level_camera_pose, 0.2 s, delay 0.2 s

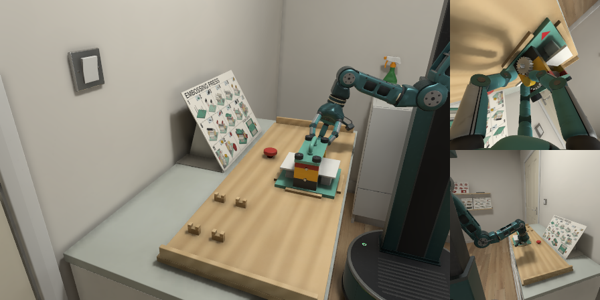R 312 434 997, -46 67 -58, -11 -69 -71, 21, tips 0 -24 152, 14 8 156, -14 8 156. Base. Camera 528, 0 42 91, 100 1 0
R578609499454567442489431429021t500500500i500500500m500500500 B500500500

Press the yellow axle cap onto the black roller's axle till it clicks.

R579609500454567442489431429007i489494496m510494495
